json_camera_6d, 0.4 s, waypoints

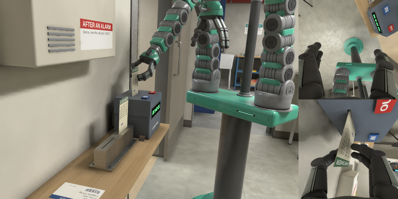R -56 -105 1110, -51 78 -37, 84 36 -40, 17, tips 0 -20 145, 12 14 143, -12 14 143. L 220 -210 930, -4 97 24, -60 -21 77, 126, tips 0 75 145, 12 -74 147, -12 -74 147. Camera 1165, 4 -97 -24
{"right": {"position": [-0.056, -0.105, 1.110], "rotation": [0.179, 0.519, 0.836, 0.843, 0.357, -0.403], "gripper": 0.017, "thumb": [0.000, -0.020, 0.145], "index": [0.012, 0.014, 0.143], "middle": [-0.012, 0.014, 0.143]}, "left": {"position": [0.220, -0.210, 0.930], "rotation": [-0.801, 0.114, -0.588, -0.598, -0.210, 0.774], "gripper": 0.126, "thumb": [0.000, 0.075, 0.145], "index": [0.012, -0.074, 0.147], "middle": [-0.012, -0.074, 0.147]}}

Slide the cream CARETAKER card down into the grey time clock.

{"right": {"position": [-0.052, -0.119, 1.119], "rotation": [0.179, 0.519, 0.836, 0.843, 0.358, -0.403], "gripper": 0.029, "thumb": [0.000, -0.023, 0.145], "index": [0.012, 0.022, 0.146], "middle": [-0.012, 0.022, 0.146]}, "left": {"position": [0.220, -0.210, 0.930], "rotation": [-0.801, 0.114, -0.588, -0.598, -0.210, 0.774], "gripper": 0.126, "thumb": [0.000, 0.075, 0.145], "index": [0.012, -0.074, 0.147], "middle": [-0.012, -0.074, 0.147]}}
